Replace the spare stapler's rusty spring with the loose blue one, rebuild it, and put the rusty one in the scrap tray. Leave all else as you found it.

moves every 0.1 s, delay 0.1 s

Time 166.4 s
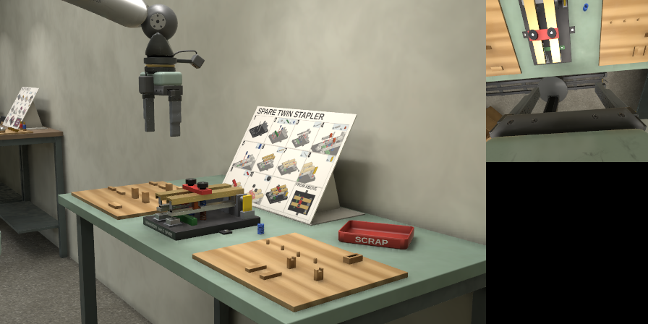C510 R458539558500600500557500418110e372454554

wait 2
R499500501 B500499500
R499500502 B500498500
R499500503 B500497500
R498500503 B500496500
R497500503 B500496500
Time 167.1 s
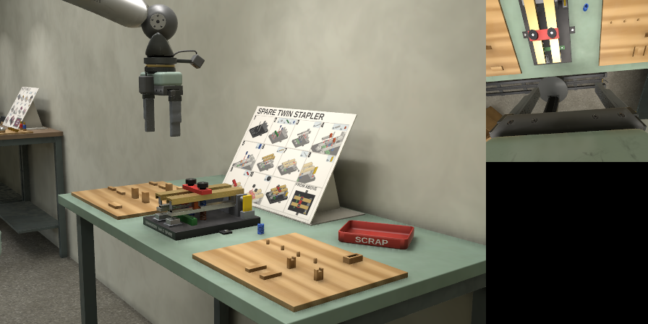C510 R458539559500600500557500418110e372454553

R497500504 B500495500
R496500506 B500494500
R496500506 B500493500
R496500506 B500492500
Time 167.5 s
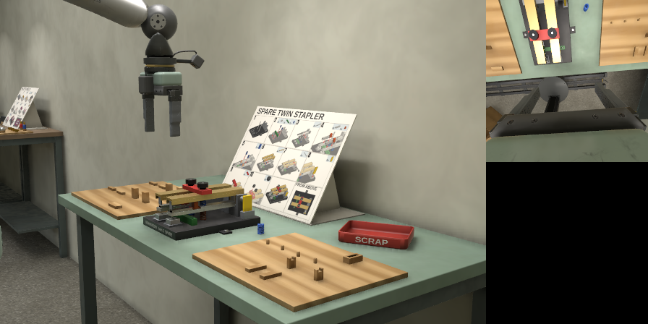C510 R458539559500600500557500418110e372454552

R495500507 B500491500
R494500508 B500490500
R494500509 B500490500
R494500509 B500489500
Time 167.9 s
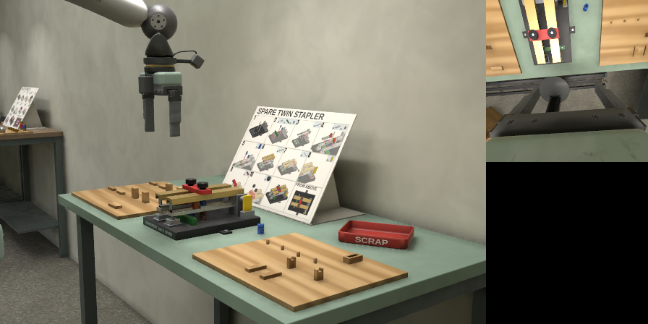C510 R458539559500600500557500418110e372453549

R493500509 B500488500
R493500510 B500488500
R493500511 B500488500
R492500512 B500487500
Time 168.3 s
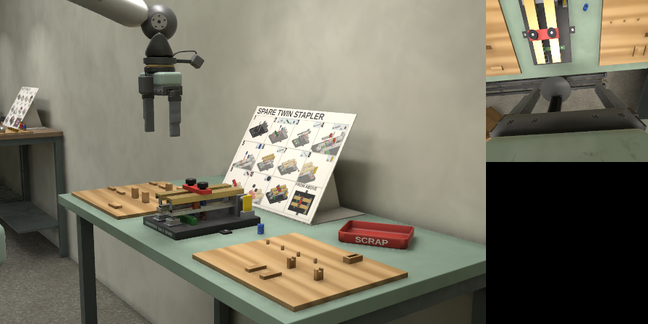C510 R458539559500600500557500418110e373452544

R492500511 B500486500
R492500512 B500485500
R492500513 B500485500
R491500512 B500484500
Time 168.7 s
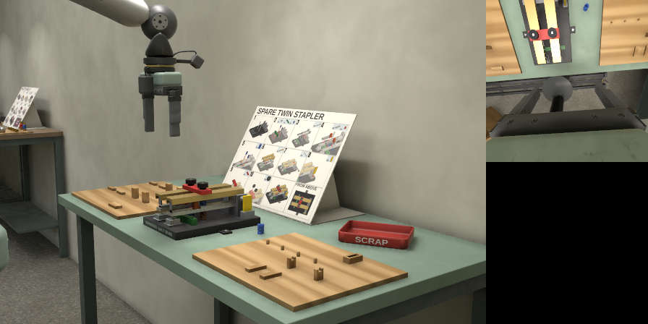C510 R458539559500600500557500418110e374452539

R491500513 B500484500
R491500514 B500484500
R491500514 B500484500
R490500513 B500483500
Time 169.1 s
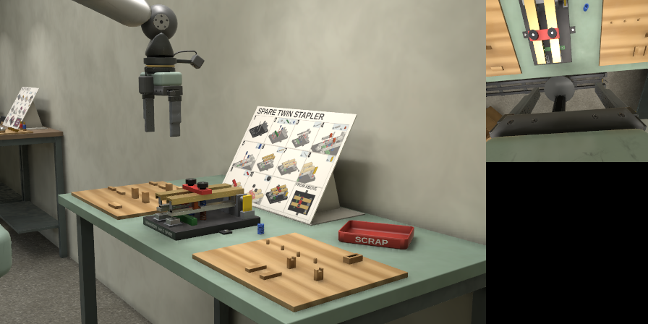C510 R458539559500600500557500418110e376451534

R490500514 B500483500
R490500514 B500483500
R490500514 B500483500
R490500514 B500483500
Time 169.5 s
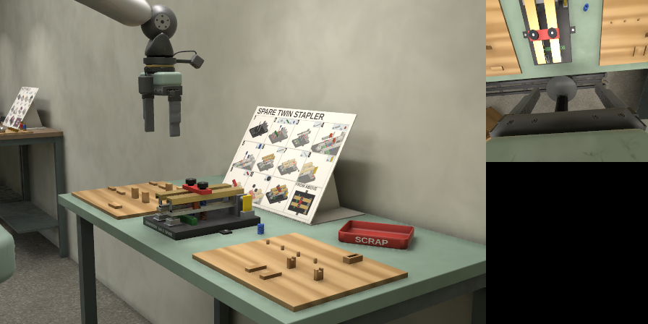C510 R458539559500600500557500418110e378451528

R491500514 B500483500
R490500515 B500483500
R490500514 B500483500
R490500514 B500483500
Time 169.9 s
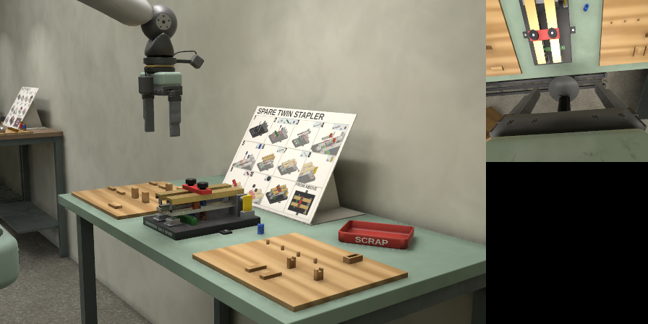C510 R458539559500600500557500418110e380451524

R491500514 B500483500
R491500514 B500483500
R491500513 B500484500
R491500513 B500484500
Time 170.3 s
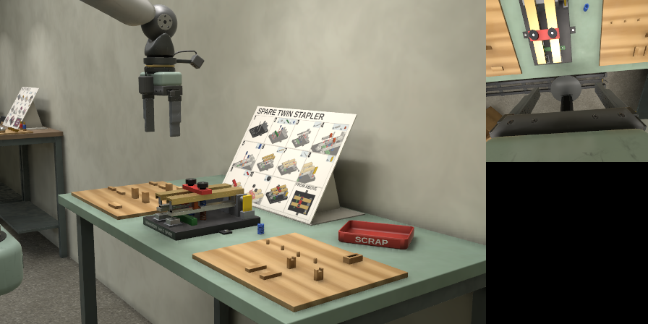C510 R458539559500600500557500418110e383450518

R491500513 B500485500
R491500512 B500485500
R491500512 B500485500
R492500512 B500485500
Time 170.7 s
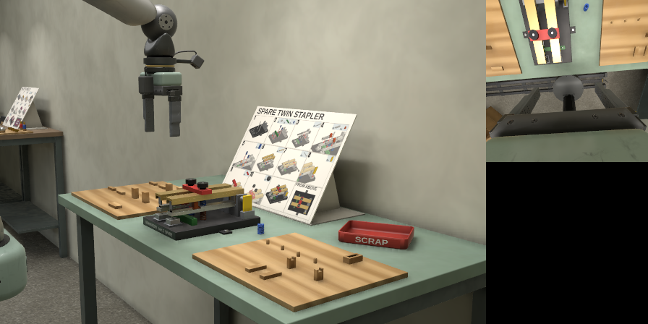C510 R458539559500600500557500418110e386450513

R493500511 B500486500
R493500511 B500487500
R492500511 B500488500
R493500510 B500488500
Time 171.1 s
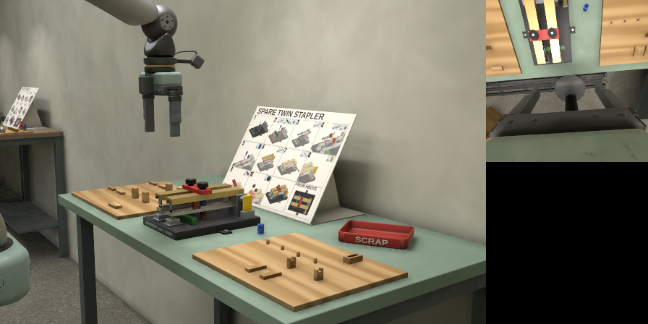C510 R458539559500600500557500418110e389450509

R494500509 B500489500
R494500508 B500490500
R494500509 B500490500
R495500508 B500491500
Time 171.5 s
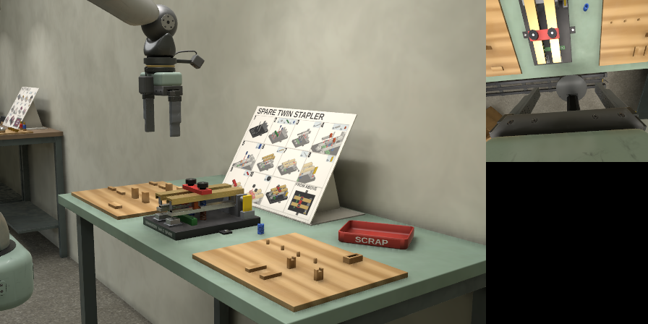C510 R458539559500600500557500418110e392450504

R496500506 B500492500
R495500506 B500492500
R496500505 B500493500
R497500504 B500494500
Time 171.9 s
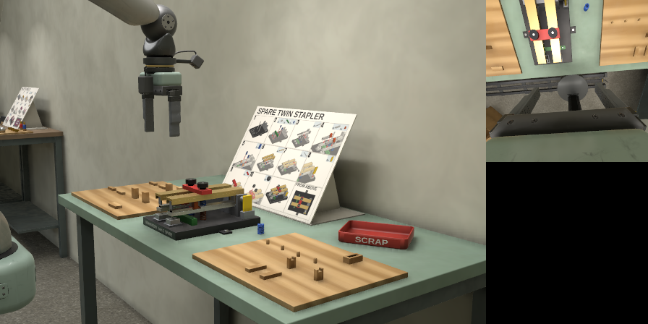C510 R458539559500600500557500418110e394450502

R497500505 B500495500
R498500504 B500496500
R499500503 B500497500
hold
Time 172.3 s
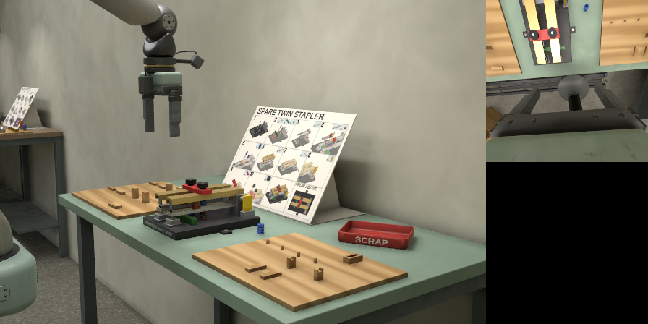C510 R458539559500600500557500418110e395450501

R499500501 B500499500
hold
hold
hold
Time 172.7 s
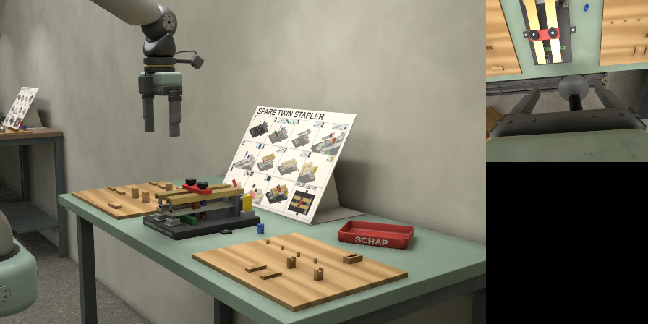C510 R458539559500600500557500418110e395450501

R500499500
R500495500500501500500
R501492501500505500460
R504495505500515500460
R507501508500527500460
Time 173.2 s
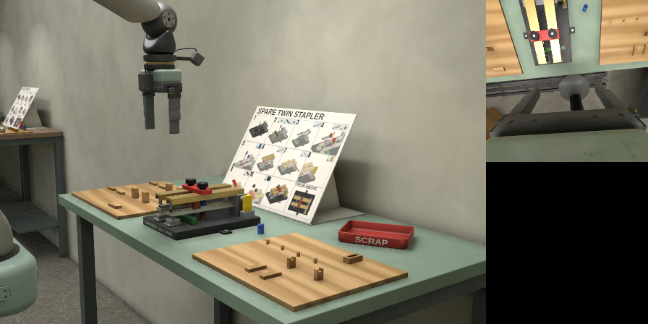C510 R458537559500600500555500416101e395450501

R510508511500538500479
R511511513500544500500
R512513515500547500500
R513513515500548500500
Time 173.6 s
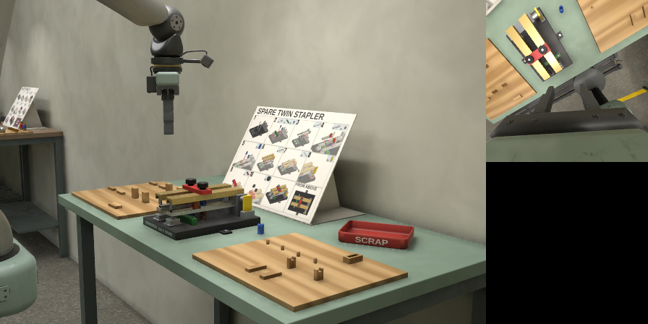C510 R462540564500600500505500400050e400452505

R513512514500548500500
R512512514500548500500
R511512514500548499500
R512513514500549499500
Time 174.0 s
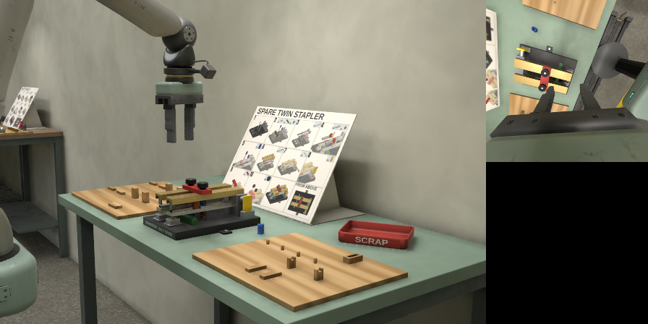C510 R467545570499600499437499423050e407455512

R512513515501548499500
R512513515501548500500
R512512514500548500500
R512512514500547500500
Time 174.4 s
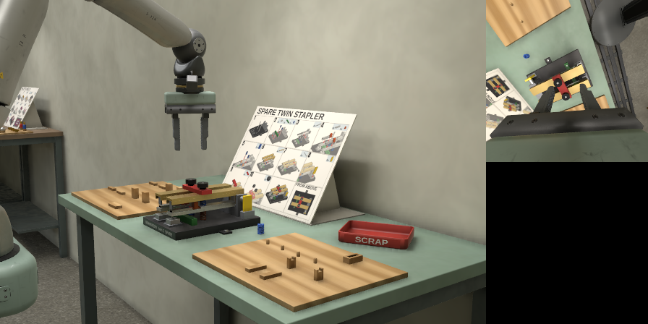C510 R473551577500600500401500485050e411458520

R510513513500542499500
R509513510500535499500
R506513506500522500500
R503514502500510500500
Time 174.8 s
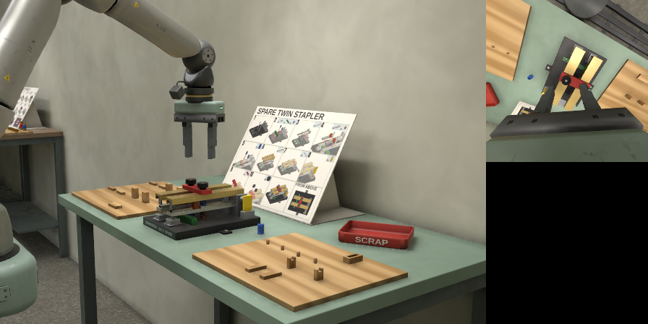C510 R478557582500600500414500550050e415463529

R500510501
R500505500
hold
R500501500
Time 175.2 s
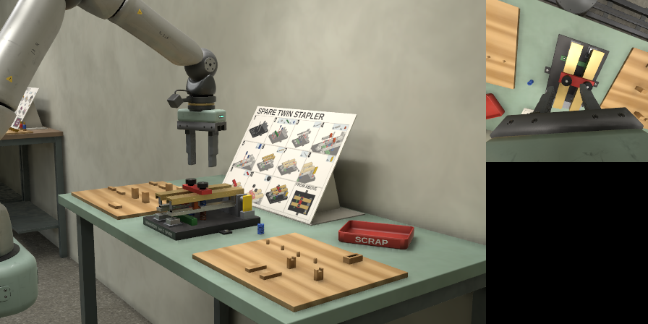C510 R478561583500600500416500555050e415464530

hold
hold
R500504500500500500488
R500510500
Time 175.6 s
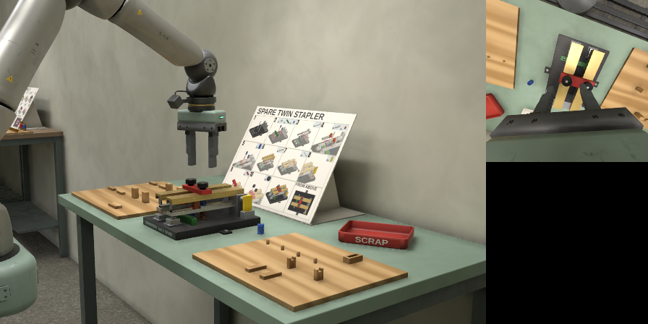C510 R478561583500600500416500554044e415464530

R500514500
R499517500
R499519500
R500519500
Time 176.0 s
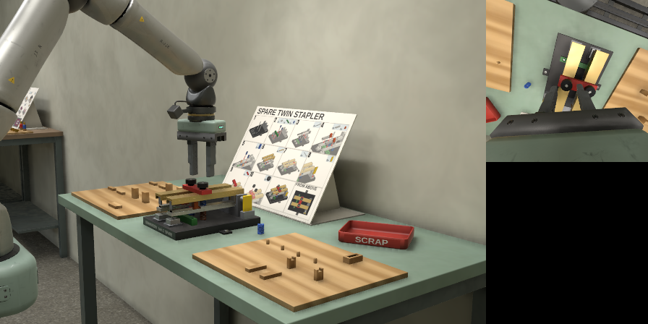C510 R478568583500600500416500555038e417465532

R500516500
R500512500
R500506500
hold
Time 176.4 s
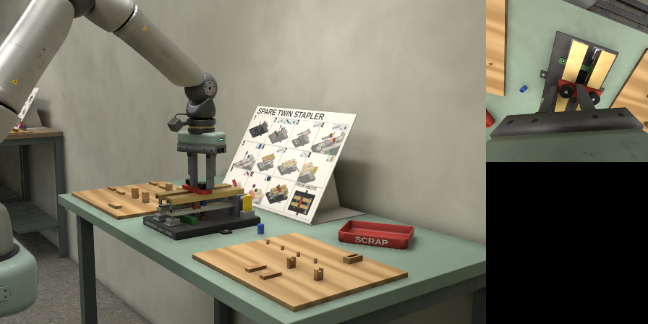C510 R478574583500600500416500554038e418467534

hold
R500500500500500500462
hold
hold
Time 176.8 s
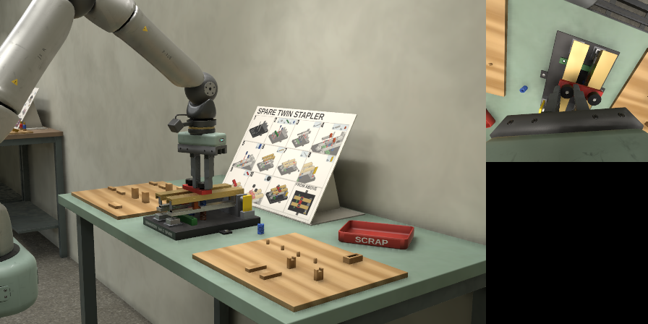C510 R478574583500600500416500554024e419468534

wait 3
R499500500500487500500
R499500501500473500500
R499500501500458500500
R499500501500447500500e511499487
